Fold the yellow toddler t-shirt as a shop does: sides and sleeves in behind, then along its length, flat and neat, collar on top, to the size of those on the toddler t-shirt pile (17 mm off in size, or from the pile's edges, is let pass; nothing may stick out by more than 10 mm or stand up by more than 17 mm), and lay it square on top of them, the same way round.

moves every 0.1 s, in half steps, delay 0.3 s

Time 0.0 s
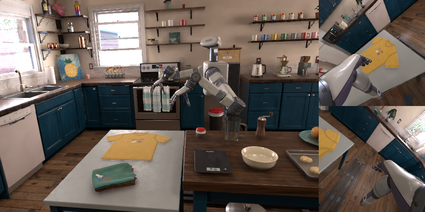C515 R497600726500600500401500514096t515488623i521606624m504606625r487607622l472604602e542573800 L535596606500600500599500486096t515512623i521394624m504394625r487393622l472396602e623596587

hold
B500500503
B500500512
B500500525
B500500539
B500500551
B500500560
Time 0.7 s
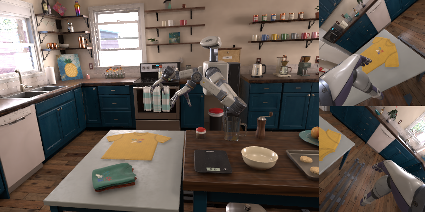C515 R497600723500600500401500512096t515488623i521606624m504606625r487607622l472604602e541573799 L537596604500600500599500488096t515512623i521394624m504394625r487393622l472396602e624596587

B500500568
B500500575
B500500579
B500500581
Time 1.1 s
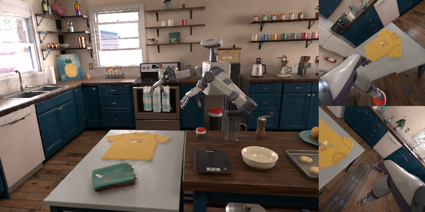C515 R497600703500600500400500497096t515488623i521606624m504606625r487607622l472604602e531573787 L555596591500600500600500503096t515512623i521394624m504394625r487393622l472396602e641596587

B500500581
B500500578
B500500573
B500500567
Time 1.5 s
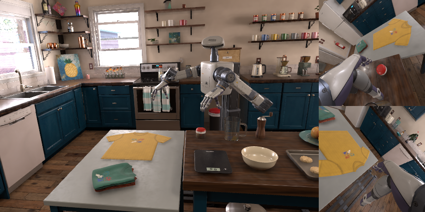C515 R502600673500600500403500475096t515488623i521606624m504606625r487607622l472604602e517573763 L584596577500600500597500525096t515512623i521394624m504394625r487393622l472396602e669596593

B500500558
B500500547
B500500536
B500500524
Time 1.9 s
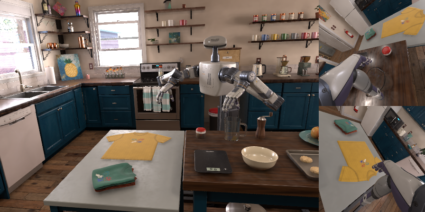C515 R513600647500600500411500455096t515488623i521606624m504606625r487607622l472604602e509573737 L613596571500600500589500545096t515512623i521394624m504394625r487393622l472396602e694596604

hold
hold
hold
B501499502
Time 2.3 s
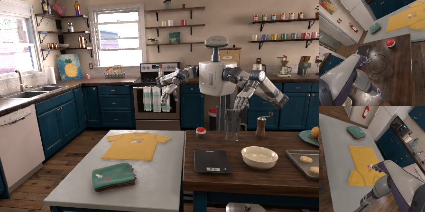C515 R520599637500600500415500447096t515488623i521606624m504606625r487607622l472604602e507573724 L626596570500600500585500553096t515512623i521394624m504394625r487393622l472396602e705596612

B504497506
B508493510
B513488515
B519484520
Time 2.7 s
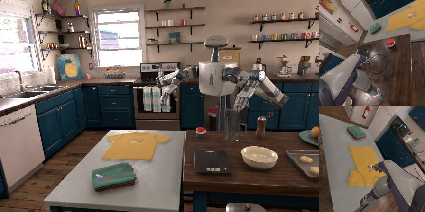C515 R520600637500600500415500447096t515488623i521606624m504606625r487607622l472604602e506573723 L627596570500600500585500553096t515512623i521394624m504394625r487393622l472396602e706596612

B524479526
B527474530
B531470535
B535466539
